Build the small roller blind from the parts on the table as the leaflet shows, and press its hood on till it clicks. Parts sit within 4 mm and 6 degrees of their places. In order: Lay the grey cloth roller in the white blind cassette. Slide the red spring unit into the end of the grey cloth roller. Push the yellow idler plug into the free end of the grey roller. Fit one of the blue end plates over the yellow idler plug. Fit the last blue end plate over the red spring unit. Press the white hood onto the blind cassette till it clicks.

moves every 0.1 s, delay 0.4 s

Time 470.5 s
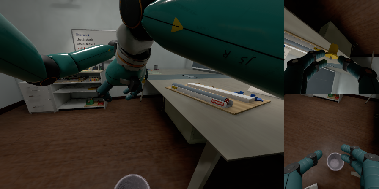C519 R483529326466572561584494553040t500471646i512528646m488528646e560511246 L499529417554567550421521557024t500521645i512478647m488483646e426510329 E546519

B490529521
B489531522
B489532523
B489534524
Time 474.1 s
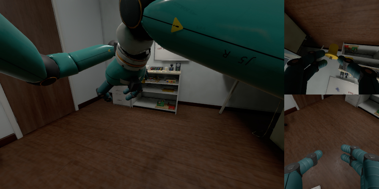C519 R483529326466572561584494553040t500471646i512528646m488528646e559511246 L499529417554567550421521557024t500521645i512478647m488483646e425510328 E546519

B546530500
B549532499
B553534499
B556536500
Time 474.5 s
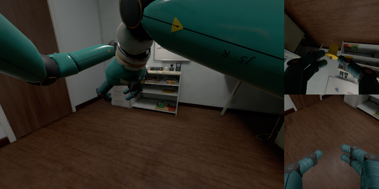C519 R483528326466572561584494553040t500471646i512528646m488528646e559511247 L499529417554567550421521557024t500521645i512478647m488483646e425510329 E546519

B558537500
B558538500
B558538500
B558538500
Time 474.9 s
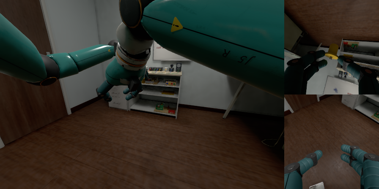C519 R483528326466572561584494553040t500471646i512528646m488528646e558511244 L499529417554567550421521557024t500521645i512478647m488483646e424510326 E546519

B557537499
B556536499
B554535500
B552533500
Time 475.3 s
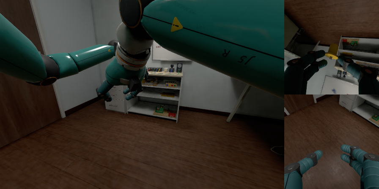C519 R483529326466572561584494553040t500471646i512528646m488528646e559511247 L499529417554568550421521557024t500521645i512478647m488483646e425510329 E546519

B548530500
B543528500
B539525500
B534522499
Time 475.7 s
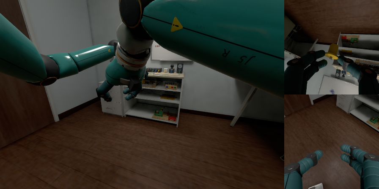C519 R483529326466572561584494553040t500471646i512528646m488528646e559511247 L499530417554568550421521557024t500521645i512478647m488483646e425510329 E546519

B529519499
B523515500
B517511500
B511507500
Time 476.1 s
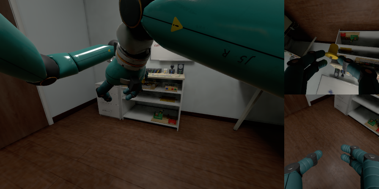C519 R483529326466572561584494553040t500471646i512528646m488528646e559510247 L499530417554568550421521557024t500521645i512478647m488483646e425510329 E546519

hold
hold
hold
hold
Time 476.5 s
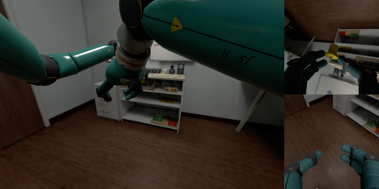C519 R483529326466572561584494553040t500471646i512528646m488528646e559510246 L499530417554568550421521557024t500521645i512478647m488483646e425510328 E546519

hold
hold
hold
hold
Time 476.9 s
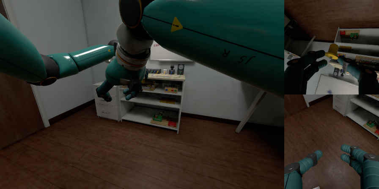C519 R483528326466572561584494553040t500471646i512528646m488528646e559511247 L499529417554567550421521557024t500521645i512478647m488483646e425510329 E546519

B503500498
B508499492
B516498486
B524498479
B531497473
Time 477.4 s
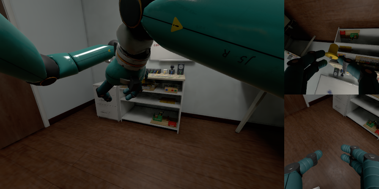C519 R483529326466572561584494553040t500471646i512528646m488528646e559511247 L499529417554567550421521557024t500521645i512478647m488483646e425510329 E546519

B537496467
B542495463
B548494458
B554493452
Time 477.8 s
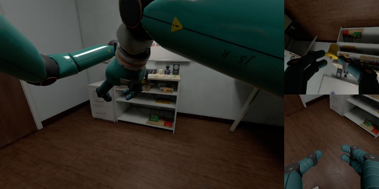C519 R483528326467572561584494553040t500471646i512528646m488528646e559511247 L499529417554567550421521557024t500521645i512478647m488483646e425510329 E546519

B558492448
B561492446
B564491443
B567490441
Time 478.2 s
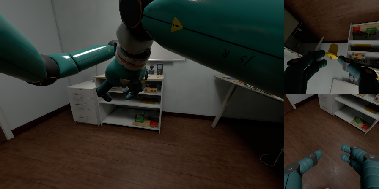C519 R483528326467572561584494553040t500471646i512528646m488528646e559511247 L500529417554567550421521557024t500521645i512478647m488483646e425510329 E546519

B568490439
B569490438
B570490438
B570490438
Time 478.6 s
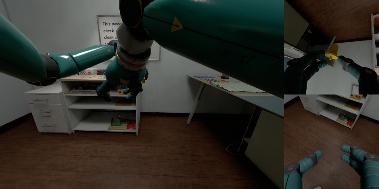C519 R483529326466572561584494553040t500471646i512528646m488528646e563511248 L500529417554567550421521557024t500521645i512478647m488483646e431510333 E546519

B568490439
B566491441
B564491443
B560492446
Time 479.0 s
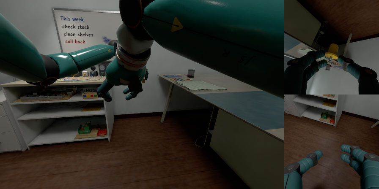C519 R483529326466572561584494553040t500471646i512528646m488528646e563511247 L499529417554568550421521557024t500521645i512478647m488483646e431510333 E546519

B556493450
B552494454
B547494459
B541495464
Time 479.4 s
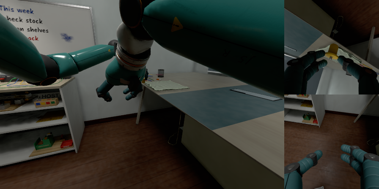C519 R483529326466572561584495553040t500471646i512528646m488528646e559511247 L499530417554568550421521557024t500521645i512478647m488483646e425510329 E546519

B534496469
B528497474
B521498481
B514499488
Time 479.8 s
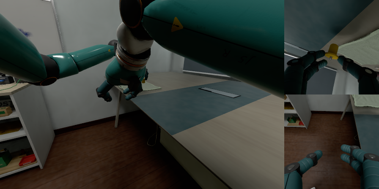C519 R483529326466572561584495553040t500471646i512528646m488528646e561510247 L499530417554568550421521557024t500521645i512478647m488483646e428510331 E546519

B507499494
hold
hold
hold
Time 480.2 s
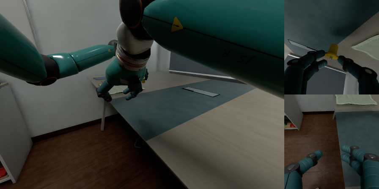C519 R483529326466572561584495553040t500471646i512528646m488528646e559511247 L499530417554568550421521557024t500521645i512478647m488483646e425510329 E546519

hold
hold
hold
hold
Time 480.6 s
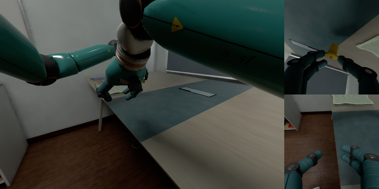C519 R483529326466572561584494553040t500471646i512528646m488528646e559511247 L499529417554567550421521557024t500521645i512478647m488483646e425510329 E546519

E498500
E484501
E460503
E431504
E401506
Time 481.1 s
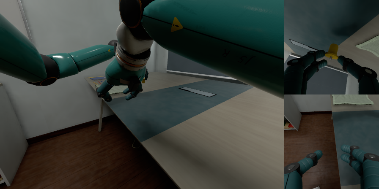C519 R483529326466572561584494553040t500471646i512528646m488528646e559511247 L499529417554568550421521557024t500521645i512478647m488483646e425510329 E546519

E375507
E356508
E343509
E340509
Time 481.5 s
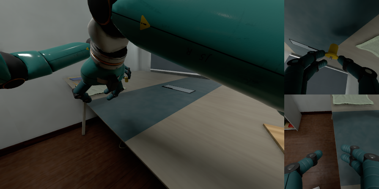C520 R465528321455572553573494568040t500471646i512528646m488528646e554510257 L463529413544568559411521541024t500521645i512478647m488483646e407509313 E535519

E345509
E358508
E379507
E406505
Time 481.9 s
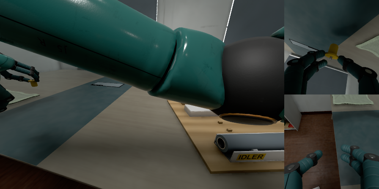C522 R412527273431572511510494599040t500471646i512528646m488528646e521509284 L350528342494568574406521473024t500521645i512478647m488483646e373508229 E494522

E438504
hold
hold
hold
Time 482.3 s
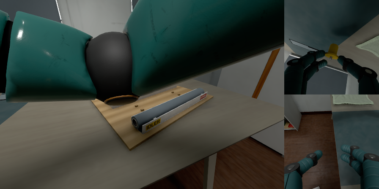C524 R400527223435572476460494591040t500471646i512528646m488528646e490509286 L313527252458568561432521430024t500521645i512478647m488483646e389508165 E464523

hold
hold
hold
hold
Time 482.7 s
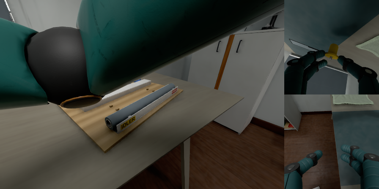C525 R402526207440572466446494584040t500471646i512528646m488528646e480508283 L311527222449568554444521420024t500521645i512478647m488483646e400507148 E455524

R510501514497502498500t500502499m500499500 L515501506494509504500
R521501528495505497500t500505499i500497500m500497500 L531502514488520509500
R530502540493506496500t500501500i500500501m500499500 L543503520485528514500
R535503546491507494500t500504499i500497499m500497499e535522537 L550503522483532516500
R537503548490508494500t500500501i500498500m500499500e541522536 L553504523483535517500
R537503548491508494500t500503500i500497500m500498500e543518534 L553504524484536517500
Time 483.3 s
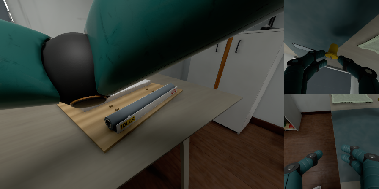C525 R407527212440572465448499586038t500473645i512528646m488527646e484511289 L318528224453569554432510428024t500521645i512478647m488483646e401507146 E455524

R537503549491508493500t500507498i500495499m500495499e546514533 L553504524486536517500
R538503550491508493500t500499500i500500501m500500501e549512531 L554504524487537517500
R537503549491508493500m500501501 L554504523488537518500
R537503549491508493500i500502501 L553504523490537518500
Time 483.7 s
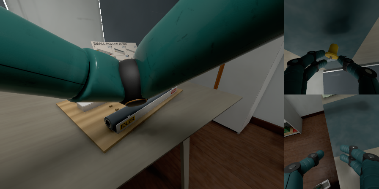C525 R420527230441572462458513590034t500475645i512526646m488525646e496518301 L337529233462573557408480465024t500521645i512478647m488483646e402504141 E455524

R537503549491507493500m500501500 L552503524491538518500
R537503549491507493500 L553504524492539518500
R536503548491508493500e556496515 L552504524494538518500
R537503548492508493500e556493511 L552504523496538518500
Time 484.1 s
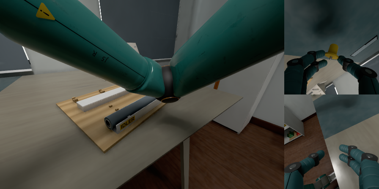C525 R438529255444572459473531591033t500475645i512525647m488524647e523524318 L364532245477577560418452530024t500521645i512478647m488483646e400500141 E455524

R537503548492508493500 L553504523497538518500
R537503548492508493500 L553503524498539519500
R537503548492507492500 L552503524500539519500
R537503549492507492500 L552504523501539518500
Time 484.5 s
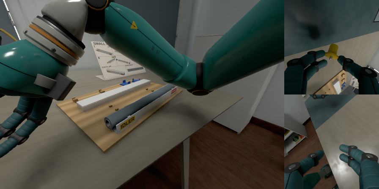C525 R455530276447572455488546588034t500474645i512525647m488525647e549522326 L387533256490579561464440572024t500521645i512478647m488483646e396499147 E455524

R537503548492508492500e541484497 L553504523503538518500
R537503548492508492500e535486495 L553504524504539518500
R537503548492508492500 L553504524505539518500
R537503548492508492500 L552504524507538518500
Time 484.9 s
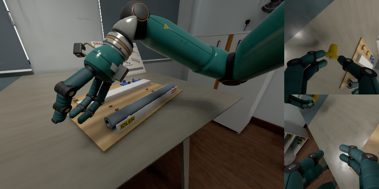C525 R469531295449572453501555583034t500474645i512525647m488525647e567516328 L408535266502579561520440578024t500521645i512478647m488483646e394501157 E455524

R537503548492507492500 L553504523509538517500
R537503548492507492500 L553503524510538517500
R537503548492508492500 L552504524511537517500
R536503547493508492500 L551505523512537517500
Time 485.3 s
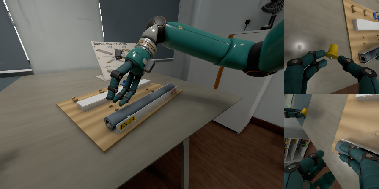C525 R485532316451572450518564574034t500474645i512525647m488525647e583509326 L431537277516579559573450546024t500521645i512478647m488483646e392505173 E455524

R532503541494506492500 L547507521512533515500
R525502532495505494500 L539511518511526512500
R513501518 L525520513507516506500
R504501506500501498500 L512525509503507502500
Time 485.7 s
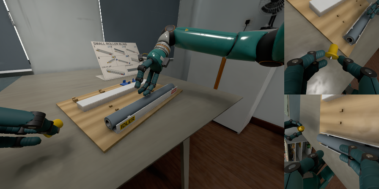C525 R501533338454571447534570563034t500474645i512525647m488525647e590502326 L455539288529576557595471490024t500521645i512478647m488483646e395507193 E455524

L504517504
hold
hold
hold
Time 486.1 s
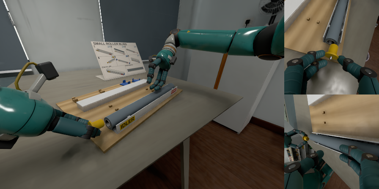C525 R510533349455570445542571556034t500474645i512525647m488525647e590498328 L469546295537574555589488456024t500521645i512478647m488483646e400509206 E455524

R500504499 L499501503501499499500
R500509499 L499503506502498498500
R500511500 L500504507502498498500
R500510500 L500503507502498498500
L501501508502499499500
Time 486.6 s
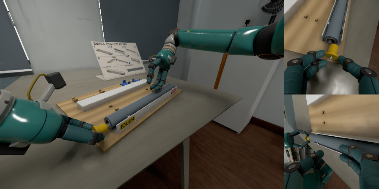C525 R510534349456571446543570557034t500474645i512525647m488525647e590498328 L470549296537574556589488456024t500521645i512478647m488483646e401511206 E455524

L504500508
R500503500i500502500m500503501 L506500508
L506500507
Ri500503500m500505501 L506500507
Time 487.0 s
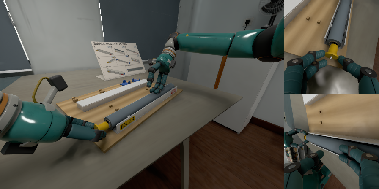C525 R510537349456571446543570557032t500474645i512523646m488523646e589499328 L470550299538571559590487458024t500521645i512478647m488483646e403513206 E455524

L506500507
Ri500504501m500506501 L504500505
Ri500504501
Ri500505501m500507502 L500500500
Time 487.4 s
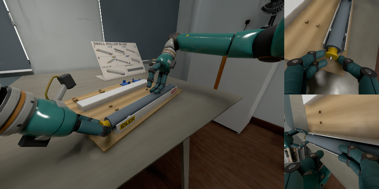C525 R510537349456572446544570557031t500474645i512523646m488522646e589499328 L472550303538571559590487458024t500521645i512478647m488483646e405514209 E455524

Rm500508502
R500500500 Lt500498500i500505499
R503488503i500505501m500508502 Lt500499500i500502500
R505473506i500505502m500508502 Lt500501500i500499500m500499500
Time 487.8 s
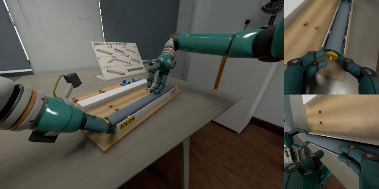C524 R510537349456572446544570557032t500474645i512523646m488522646e589499328 L473550304538571559590487458024t500521645i512478647m488483646e406514211 E455524

R506465508i500500501m500501500 Lt500502500i500498500m500497500
R506467507i500497500m500496499 L499500499t500503500i500497500m500496500
R503479505 Lt500504500i500496500m500495500
L499500499t500505499i500496499m500492500
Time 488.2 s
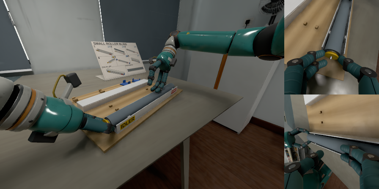C525 R511532351456571446544570557038t500474645i512528647m488529648e590496329 L473550304538571559590487458025t500522646i512477647m488483646e406514211 E455524

L498499494m500493500
L498497488499500500500t500503500
L505494484498501502500m500497500
L514493485497502503500
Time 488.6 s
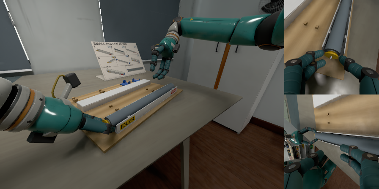C525 R513522353456571446543570557035t500474645i512526647m488526647e590492330 L473550304538571559590487458034t500526646i512473647m488478646e406514211 E455524

L516495494497502502500
L514498503
R500500500 L510499508
L508499509
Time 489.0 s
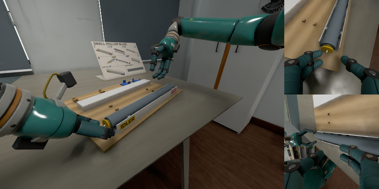C525 R513522353456571446543570557035t500474645i512525647m488526647e590492330 L476548298537573557589488457040t500529645i512472646m488472646e405514210 E455524

L505500506
hold
hold
L500500500
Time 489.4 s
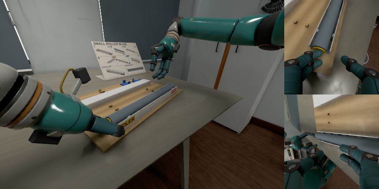C525 R513522353456571446543570556035t500474645i512525647m488526647e590492330 L480547301537574556589488457040t500529646i512472646m488472646e408514215 E455524

hold
R499500502501501499500t500496500i500504499m500503499 L499498499
R495502513505504495500t500487500i500512499m500512499 L494489493
R490504525511507490500m500512500 L490478487
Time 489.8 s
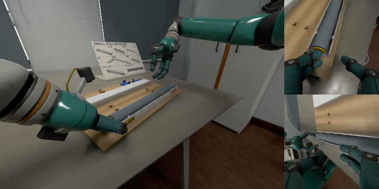C525 R513522353456571446543570556035t500474645i512525647m488526647e590492330 L481547301537574556589488456040t500529646i512472646m488472646e408514216 E455524

R485505535516511487500 L490468486
R482506542520514485500e479489513 L492463489
R482507545521515484500m500501500e475492513 L496476494499500501500
R481508546522516485500e473494513 L499492498
R481508546523517486500e471497512
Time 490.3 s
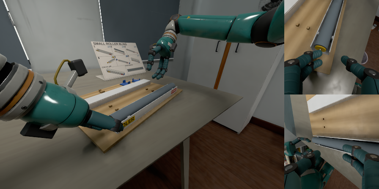C525 R510523358459579454552562559053t500464645i512534646m488534646e587489333 L479542298537574556589488457040t500529646i512472646m488472646e405511214 E455524

R480508545524517487500
R480508545524517488500
R481510545524516489500
R481510545525516490500
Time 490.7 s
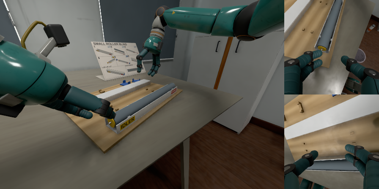C525 R503527378472595489576529559059t500461645i512537646m488538647e577485338 L477532295537575555589488457040t500529646i512472646m488472646e402506214 E455524

R480510545526516491500
R481511544526515492500
R483514540524513493500
R489519526515508496500
